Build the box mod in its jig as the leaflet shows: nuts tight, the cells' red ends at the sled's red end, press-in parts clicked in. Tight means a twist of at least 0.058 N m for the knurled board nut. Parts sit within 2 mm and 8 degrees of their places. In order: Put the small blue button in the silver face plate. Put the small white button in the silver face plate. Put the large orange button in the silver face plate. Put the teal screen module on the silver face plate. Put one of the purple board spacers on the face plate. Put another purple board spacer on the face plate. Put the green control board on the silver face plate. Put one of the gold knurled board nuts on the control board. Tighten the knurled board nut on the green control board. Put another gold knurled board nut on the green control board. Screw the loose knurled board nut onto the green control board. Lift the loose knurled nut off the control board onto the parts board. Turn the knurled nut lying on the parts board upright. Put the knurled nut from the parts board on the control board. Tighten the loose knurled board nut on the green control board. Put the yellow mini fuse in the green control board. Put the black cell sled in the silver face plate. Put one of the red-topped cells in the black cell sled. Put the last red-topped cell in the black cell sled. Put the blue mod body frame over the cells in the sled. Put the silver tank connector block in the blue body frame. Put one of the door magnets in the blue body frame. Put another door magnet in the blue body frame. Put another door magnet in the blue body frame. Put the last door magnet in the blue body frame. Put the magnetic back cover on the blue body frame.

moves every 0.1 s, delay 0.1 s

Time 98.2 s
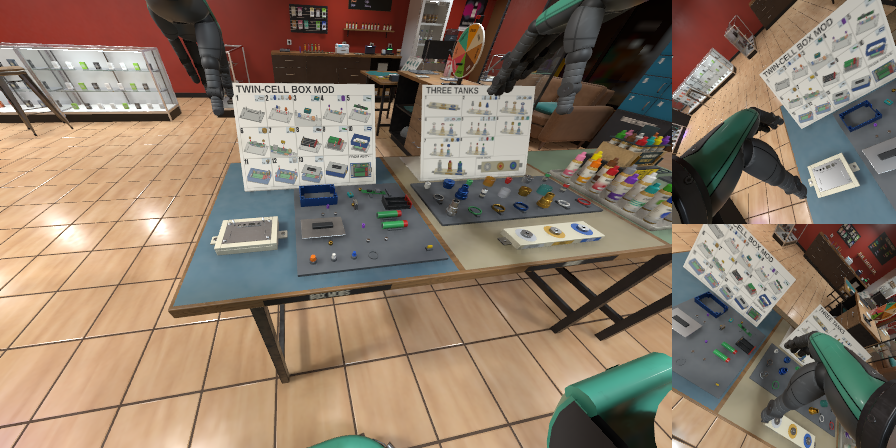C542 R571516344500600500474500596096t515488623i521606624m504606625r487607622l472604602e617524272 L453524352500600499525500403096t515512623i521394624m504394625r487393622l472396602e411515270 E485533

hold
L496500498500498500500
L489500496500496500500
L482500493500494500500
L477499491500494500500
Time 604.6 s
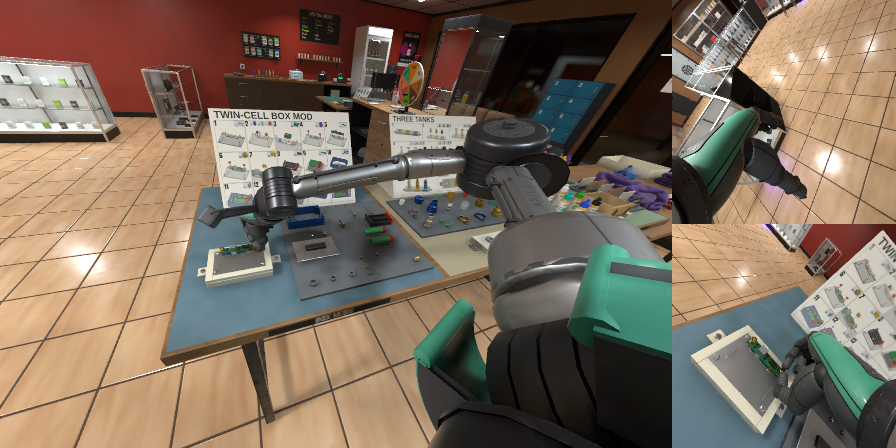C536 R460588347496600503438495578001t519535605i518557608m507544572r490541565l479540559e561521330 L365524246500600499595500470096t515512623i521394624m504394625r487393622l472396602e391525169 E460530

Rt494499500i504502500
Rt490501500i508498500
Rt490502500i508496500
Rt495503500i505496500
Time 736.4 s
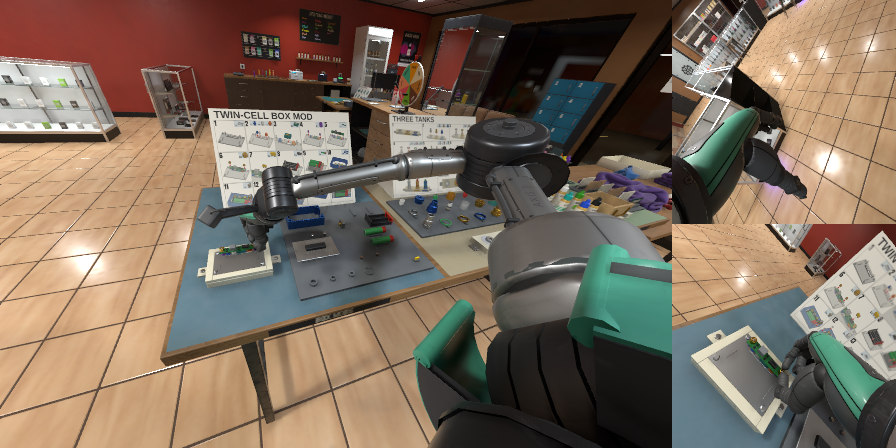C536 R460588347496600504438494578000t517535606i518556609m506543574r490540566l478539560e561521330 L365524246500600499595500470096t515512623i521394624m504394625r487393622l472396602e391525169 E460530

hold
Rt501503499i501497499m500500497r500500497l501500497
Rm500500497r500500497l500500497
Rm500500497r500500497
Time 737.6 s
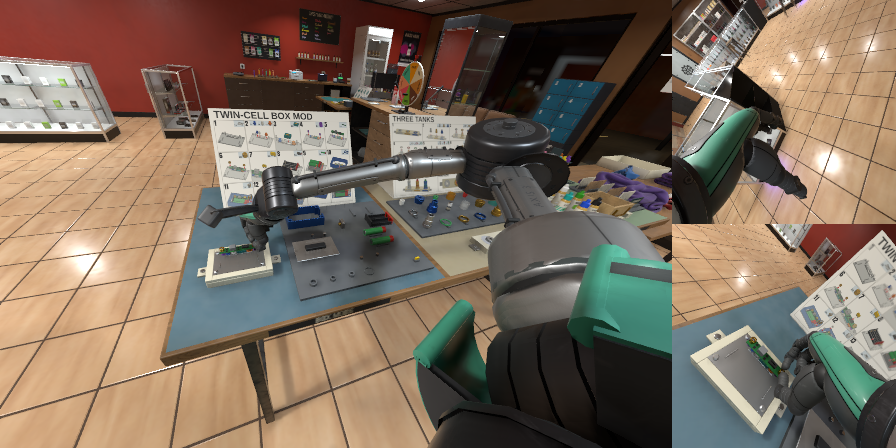C536 R460588347496600503438495578000t518536606i519555608m506545565r490541559l478541553e561521330 L366524246500600499595500470096t515512623i521394624m504394625r487393622l472396602e391525169 E460530

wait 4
Ri500498499m500500501r500500501l500500501
Rt500499500i500503500m500500502r500500502
Rt500498500i501505500m500500503r500500503l500499502
Rt497498500i503504500m500500503l501499502
Rt494499500i506501500r500499502l501500502
Rt492501500i508497500m500500502r500499502
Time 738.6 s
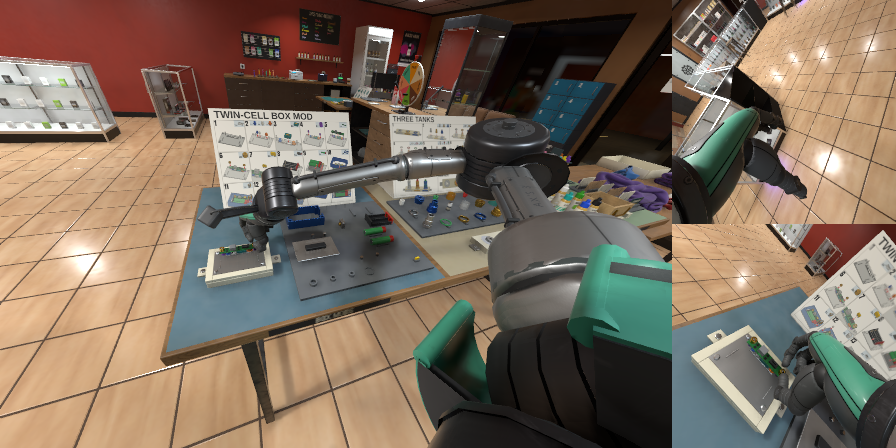C536 R460588347496600503438495578003t516534606i521560607m506544569r490541561l478540555e561521330 L365524246500600499595500470096t515512623i521394624m504394625r487393622l472396602e391525169 E460530

Rt493502500m500500502l500500501
Rt497503500i501496500l500500501
Rt502505499i498494499r500500501l500500501
Rt505506499i496493498m500500501
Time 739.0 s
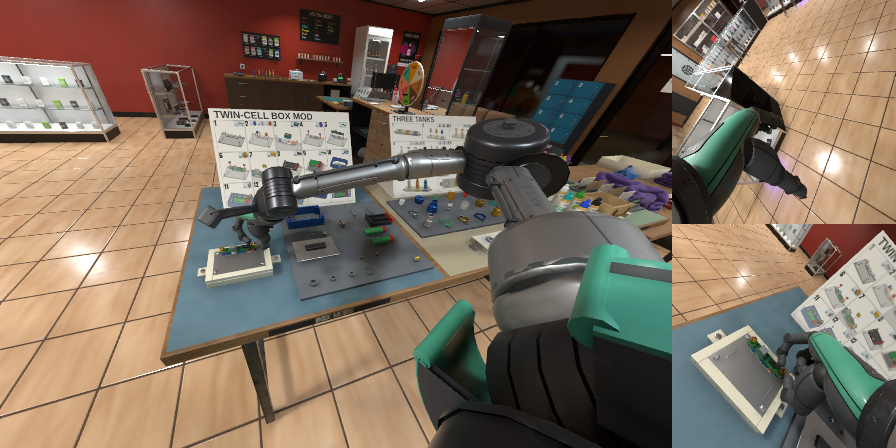C536 R460588347496600503438495578000t509536606i527556608m506544571r490540563l478540557e561521330 L366524246500600499595500470096t515512623i521394624m504394625r487393622l472396602e391525169 E460530

Rt505504499i496495498r500500501l500500501
hold
Rt504503499
Rt505503498i497496497m500500501r500500501
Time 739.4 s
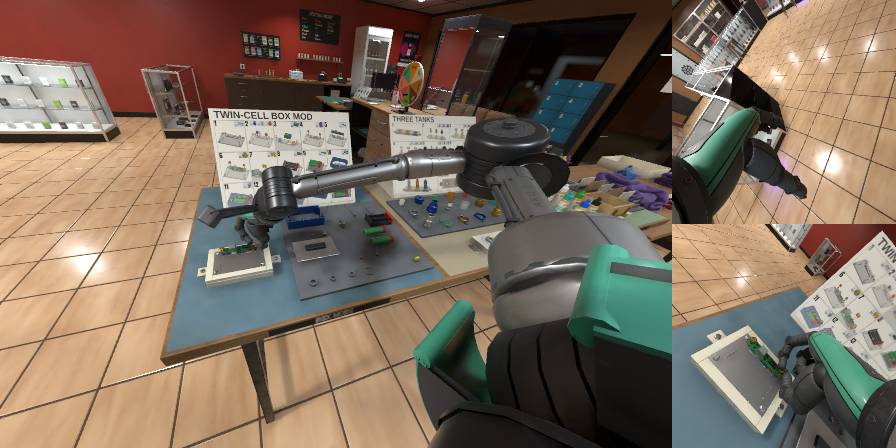C536 R460588347496600504438494578000t512538606i525554608m506544571r490540564l478540558e561521330 L366524246500600499595500470096t515512623i521394624m504394625r487393622l472396602e391525169 E460530

Rt505503498i496497497
Rt506503498
Rt506504498i497496498
Rl501500501
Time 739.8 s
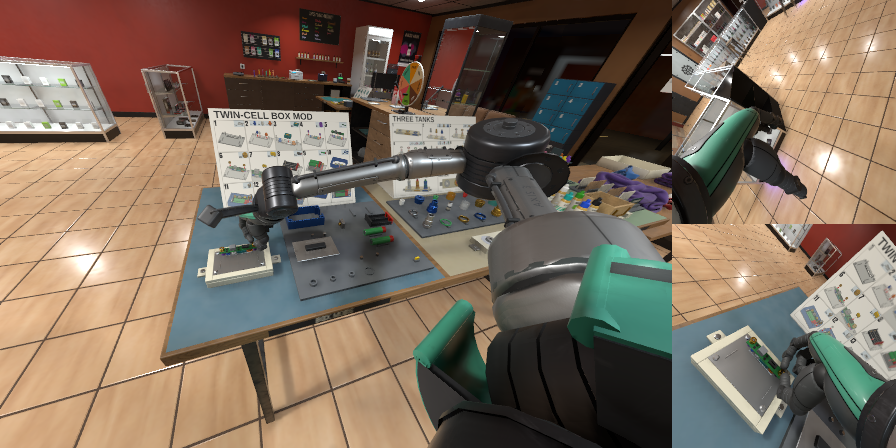C536 R460588347496600504438494578000t516536606i521556608m506544572r490540565l478540558e561521330 L366524246500600499595500470096t515512623i521394624m504394625r487393622l472396602e391525169 E460530

Rt504505498
Rt502500500i499500500
Rt502498499i499503500
Rt502497499i499505500
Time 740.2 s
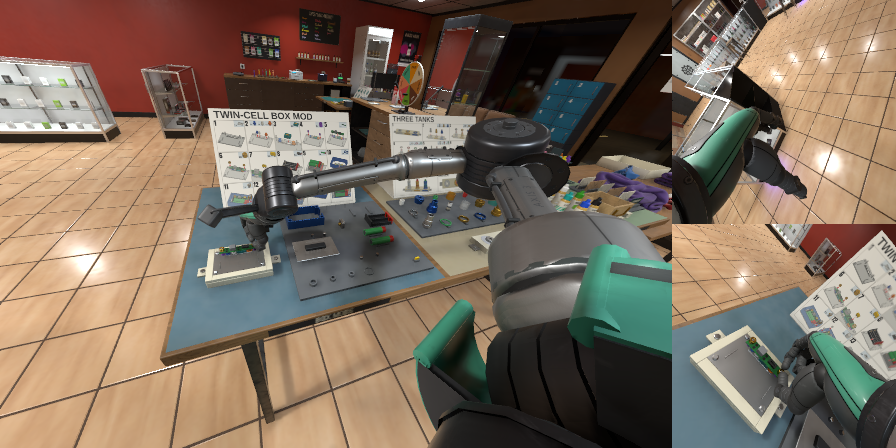C536 R460588347495600503438494578000t518536606i519556608m506544572r490540565l479540559e561521330 L365524246500600499595500470096t515512623i521394624m504394625r487393622l472396602e391525169 E460530

Rt499497499i500504499
Rt495499500i505501500
Rt491501501i508498500
Rt490502500i508497500
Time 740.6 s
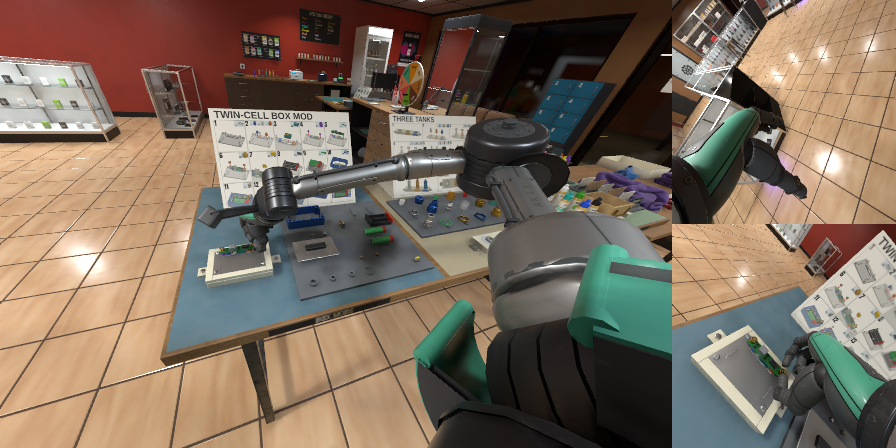C536 R460588347496600503438495578004t516534605i522560608m506544572r490540565l479540559e561521330 L366524246500600499595500470096t515512623i521394624m504394625r487393622l472396602e391525169 E460530

Rt494503500i504496500
Rt500504499i500495499
Rt504506499i497493498
Rt505506499i496493498
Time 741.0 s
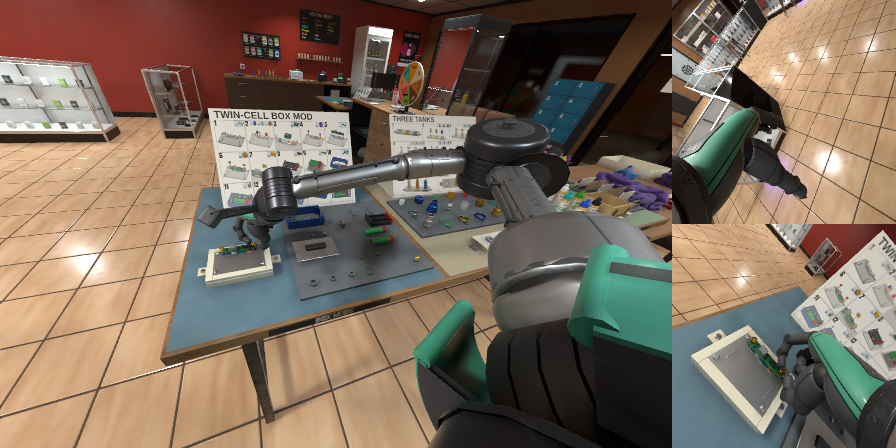C536 R460588347496600503438495578000t510537605i527554607m506544572r490540565l479540559e561521330 L366524246500600499595500470096t515512623i521394624m504394625r487393622l472396602e391525169 E460530

Rt504504500i497496499
Rt504503499
Rt505503498i496497497
Rt505503498
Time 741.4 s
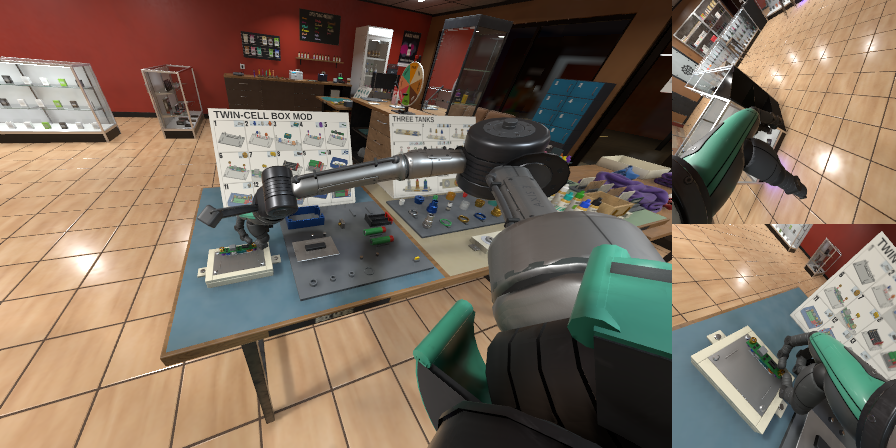C536 R460588347495600504438494578000t512538606i525554608m506544572r490540565l479540559e561521330 L365524246500600499595500470096t515512623i521394624m504394625r487393622l472396602e391525169 E460530

Rt506503498i496497497
Ri497496497
Rt506504498i497496498
hold
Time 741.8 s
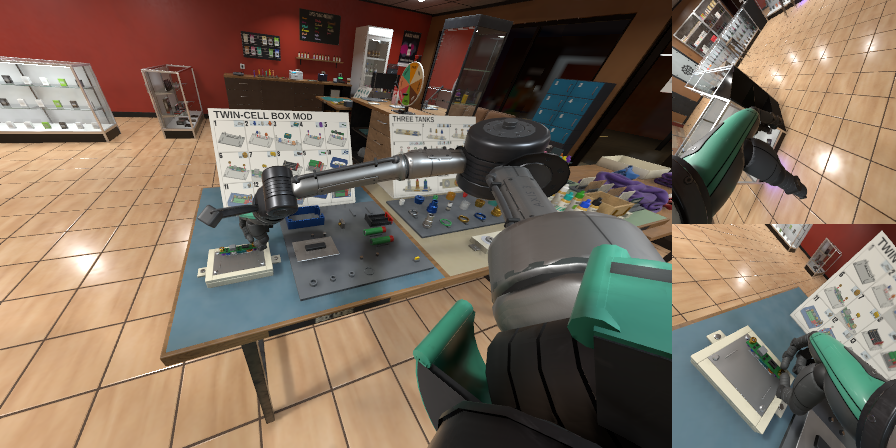C536 R460588347495600503438494578000t515536606i521555608m506544572r490540565l479540559e561521330 L365524246500600499595500470096t515512623i521394624m504394625r487393622l472396602e391525169 E460530

hold
Rt503499499i500502500
Rt502498499i499505500
Rt501497499
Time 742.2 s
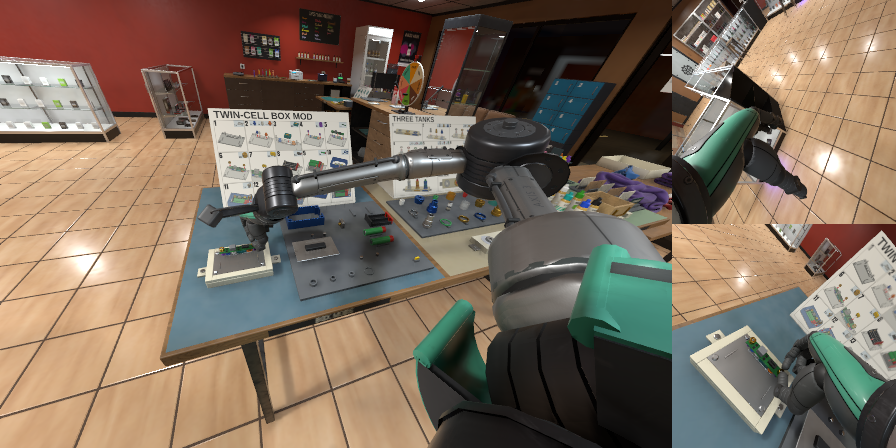C536 R460588347496600503438495578000t519535606i519557608m506544572r490540565l479540559e561521330 L365524246500600499595500470096t515512623i521394624m504394625r487393622l472396602e391525169 E460530

Rt497498500i503503500
Rt492500500i507499499
Rt490501500i509497499
Rt492502500i506496500
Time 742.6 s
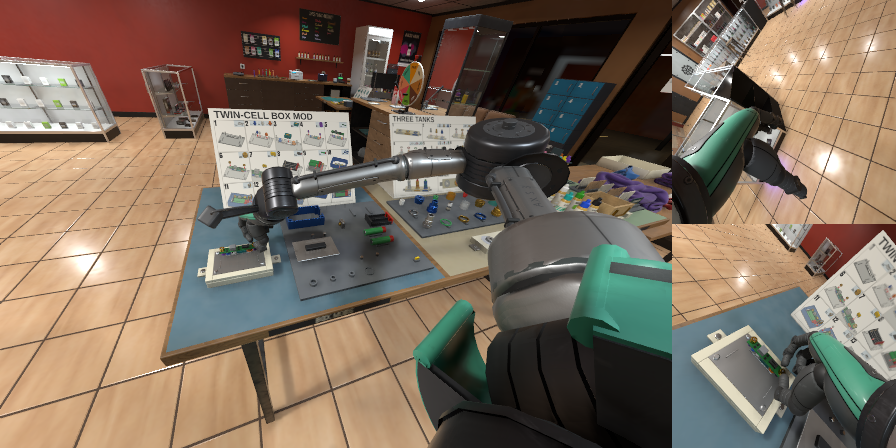C536 R460588347496600503438495578003t514534605i523559607m506544572r490540565l479540559e561521330 L366524246500600499595500470096t515512623i521394624m504394625r487393622l472396602e391525169 E460530

Rt497503500i501495500
Rt502506499i498494499
Rt505507499i496493498
Rt505504499
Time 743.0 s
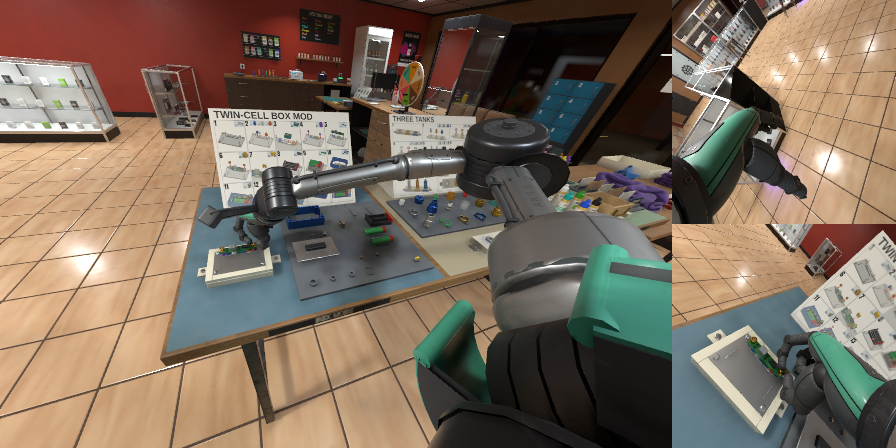C536 R460588347496600503438495578000t510538605i526553607m506544572r490540565l479540559e561521330 L366524246500600499595500470096t515512623i521394624m504394625r487393622l472396602e391525169 E460530

Ri497496498
Rt505503499
Rt505503498i496497497
Rt506503498i496497497
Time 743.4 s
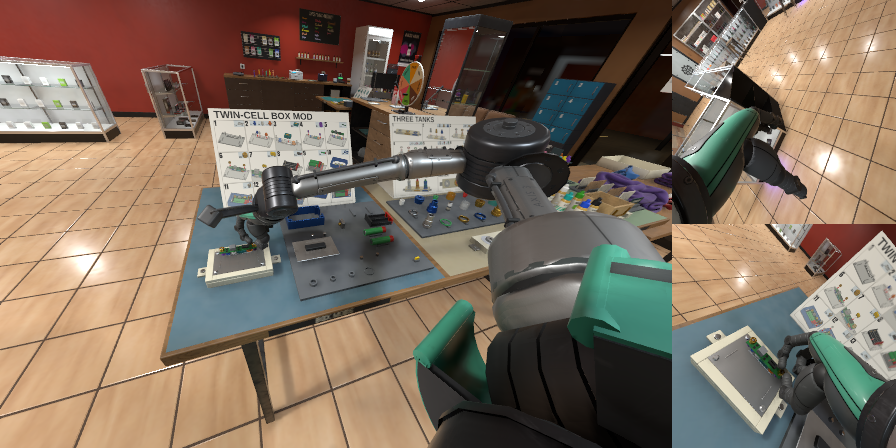C536 R460588347495600504438494578000t512537606i525554608m506544572r490540565l479540559e561521330 L365524246500600499595500470096t515512623i521394624m504394625r487393622l472396602e391525169 E460530

Rt506503498i496496497
Rt505504498i496496498
Rt505504498
hold
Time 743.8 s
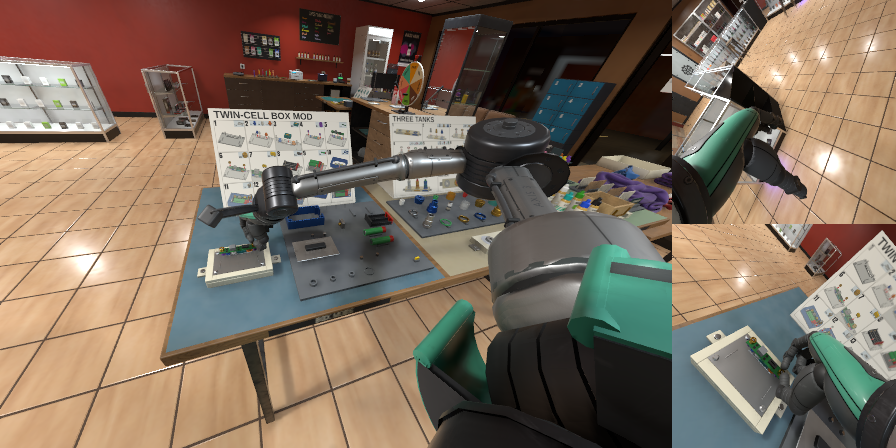C536 R460588347495600503438494578000t516536606i519555608m506544572r490540565l479540559e561521330 L365524246500600499595500470096t515512623i521394624m504394625r487393622l472396602e391525169 E460530

Rt503499500i500501500
Rt503498499i500504499
Rt502497499i499505499
Rt498498500i501504500
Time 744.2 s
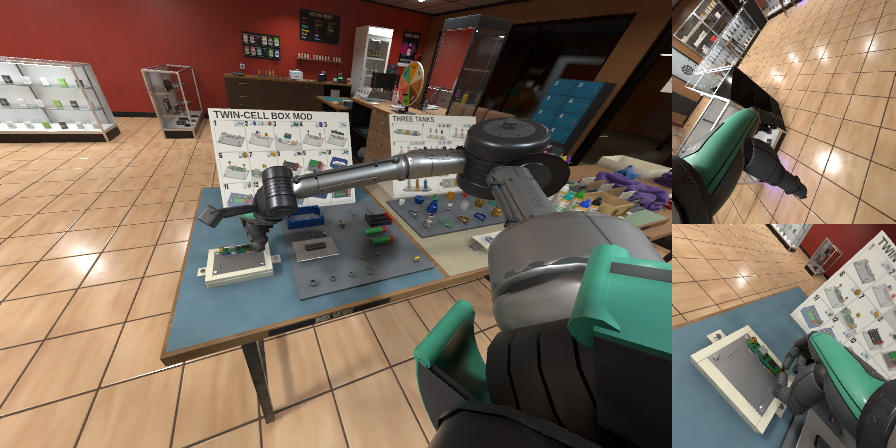C536 R460588347496600503438495578001t520535606i519558607m506544572r490540565l479540559e561521330 L365524246500600499595500470096t515512623i521394624m504394625r487393622l472396602e391525169 E460530

Rt493499500i505501500
Rt490501500i509497500
Rt491502500
Rt495503500i503495500
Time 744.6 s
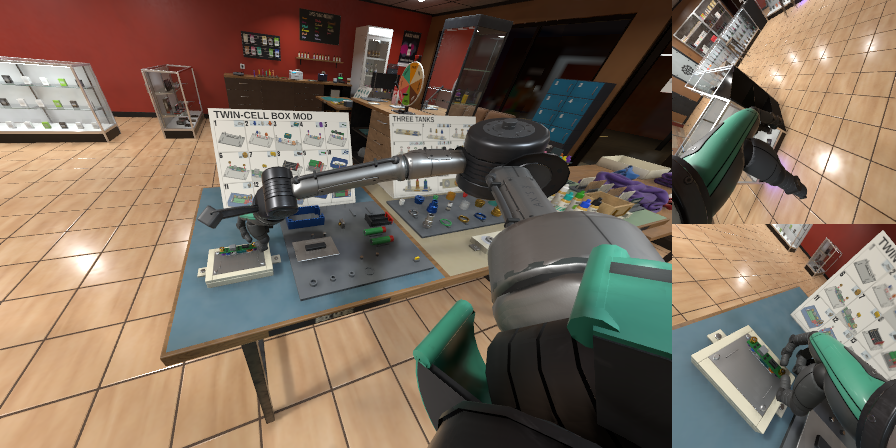C536 R460588347496600503438495578003t512534605i525559607m506544572r490540565l479540559e561521330 L366524246500600499595500470096t515512623i521394624m504394625r487393622l472396602e391525169 E460530

Rt501505499i499495499
Rt504506499i496493499
Rt505505499
Ri497496499
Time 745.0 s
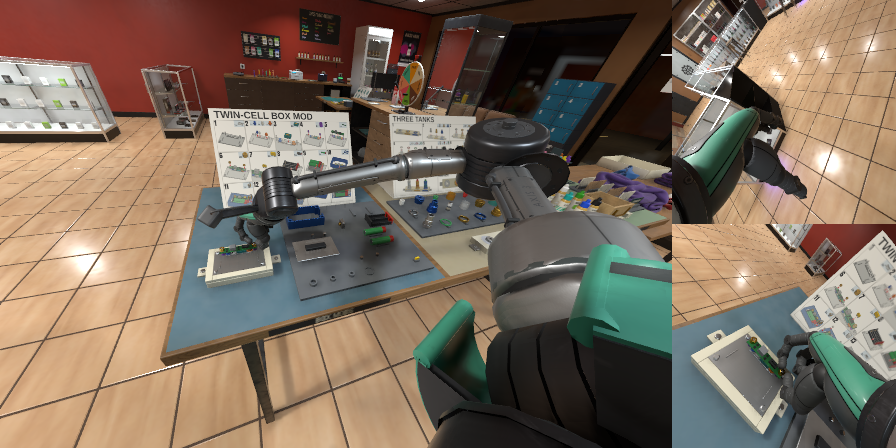C536 R460588347495600504438494578000t510538606i525553608m506544572r490540565l479540559e561521330 L366524246500600499595500470096t515512623i521394624m504394625r487393622l472396602e391525169 E460530

Rt505503499
Rt505503498i497497497
Rt506503498
Ri497497497
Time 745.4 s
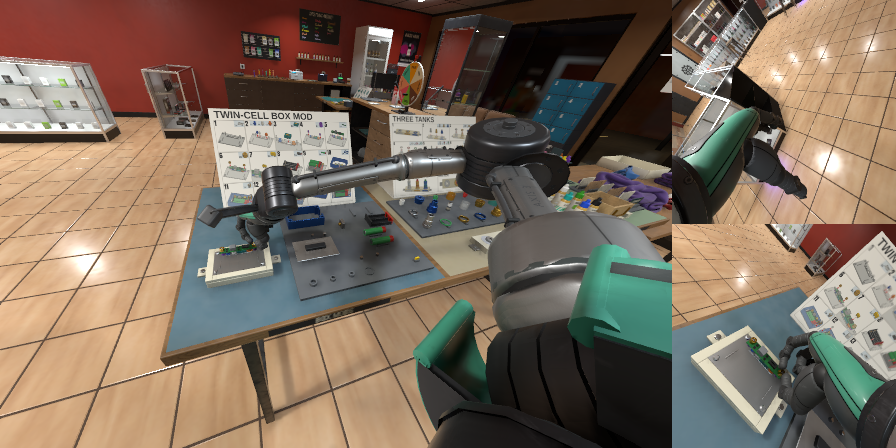C536 R460588347496600504438494578000t513537606i523554608m506544572r490540565l479540559e561521330 L366524246500600499595500470096t515512623i521394624m504394625r487393622l472396602e391525169 E460530

Rt506504498i497496498
hold
Rt504504498
Rt503500499i499500499
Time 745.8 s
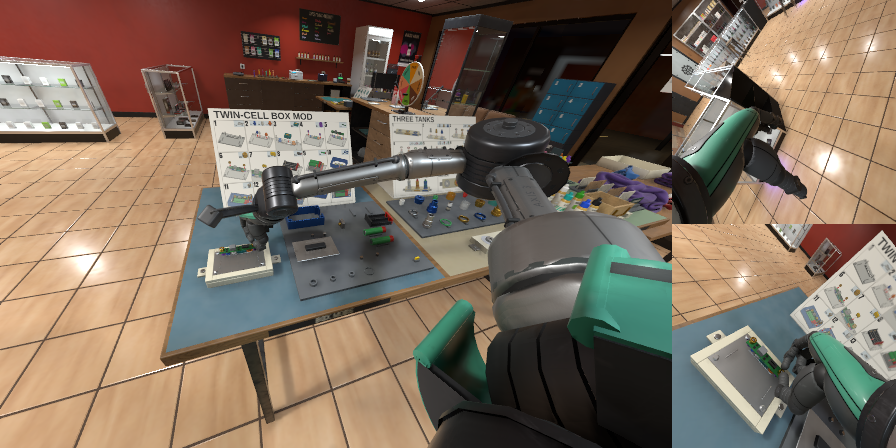C536 R460588347496600503438494578000t517536606i520556608m506544572r490540565l479540559e561521330 L366524246500600499595500470096t515512623i521394624m504394625r487393622l472396602e391525169 E460530

Rt502498499i499502499
Rt502497499i499505499
Rt500497500i500504500
Rt496499500i504502500
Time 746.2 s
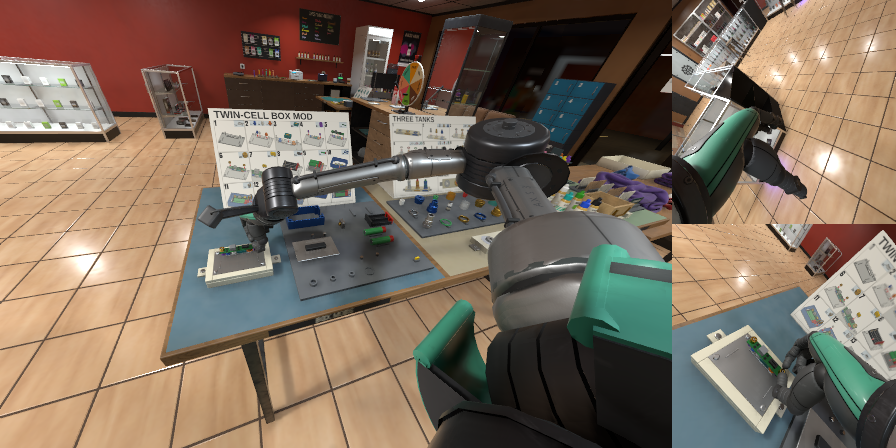C536 R460588347496600503438495578003t520534605i519559607m506544572r490540565l479540559e561521330 L365524246500600499595500470096t515512623i521394624m504394625r487393622l472396602e391525169 E460530

Rt491501500i507499500
Rt489502500i508497500
Rt493502500i505496500
Rt499504500i501495500
